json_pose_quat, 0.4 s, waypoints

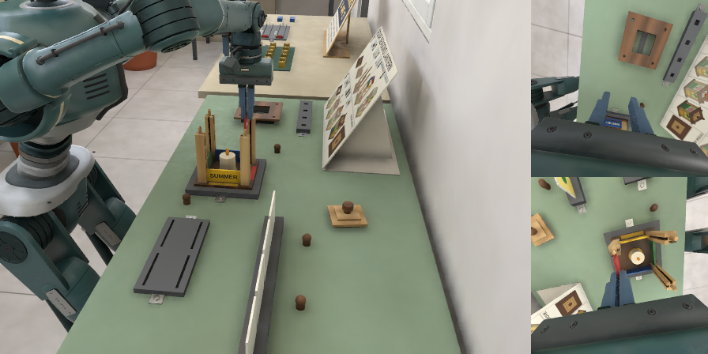R 413 61 180, 0 -1 -100, -100 0 0, 3. L 342 336 215, 0 0 -100, 100 1 0, 34. Base. Camera 564 -963 621, -9 86 -51, 99 11 1
{"right": {"position": [0.413, 0.061, 0.180], "rotation": [0.004, 0.708, -0.706, 0.006], "gripper": 0.003}, "left": {"position": [0.342, 0.336, 0.215], "rotation": [0.000, -0.705, -0.709, -0.001], "gripper": 0.034}, "base": [0.000, 0.000, 0.000]}

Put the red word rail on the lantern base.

{"right": {"position": [0.413, 0.061, 0.122], "gripper": 0.000}}
